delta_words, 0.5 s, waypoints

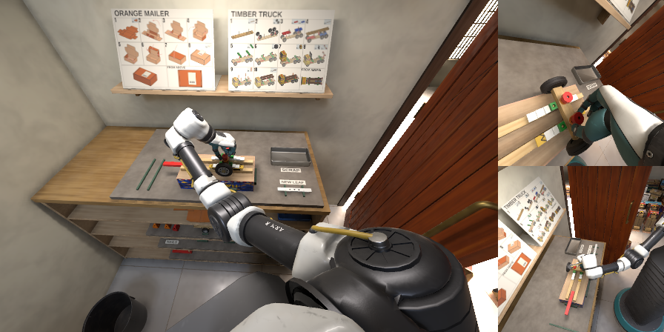R -97 501 543, 0 100 0, 86 0 52, 12, tips 15 27 124, 15 65 126, 7 43 74, -10 40 66, -21 39 59. Base. Head -33 46. Camera 689, 0 72 69, 100 0 0

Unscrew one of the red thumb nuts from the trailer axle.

R right 1 away 1 ccw 51 close 12t502515496i502487496m500500496r500500496l501500497 B500500500
